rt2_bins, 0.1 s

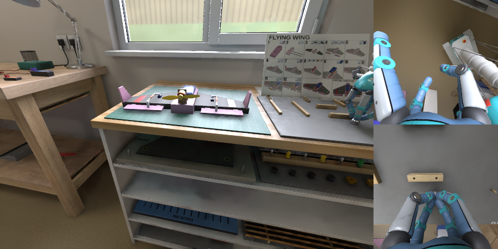R 200 -726 37, 0 1 -100, -100 6 0, 5, tips 0 -11 123, 9 0 124, 0 8 122, -9 0 124. L 397 254 196, 0 0 -100, 24 -97 0, 26, tips 0 20 123, 96 0 108, 0 -19 123, -93 0 111. Base. Head -36 28. Camera 151 -53 232, 72 -52 -46, -58 -81 0

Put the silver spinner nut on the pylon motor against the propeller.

0 128 128 128 128 128 128 235 128 127 128 129 128 128 128 129 128 127 128 128 128 128 128 128 128 128 203 128 128 128 128 128 128 128 128 128 128 128 128 128 128 128 128 128
